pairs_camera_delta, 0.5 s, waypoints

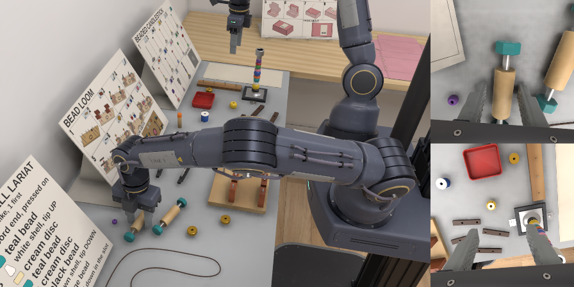R 71 -340 1380, -5 78 62, 29 -58 76, 60. L -196 199 1025, -4 79 62, 94 24 -24, 39. Base. Camera 813, 4 -79 -62

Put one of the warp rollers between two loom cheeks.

R: position x=+0 y=+0 z=+0 | L: position x=+0 y=+0 z=+0 rotation rx=-0.1 ry=-0.2 rz=+0.3 grip=-39 | base forward=+0 left=+0 turn_left=+0.0
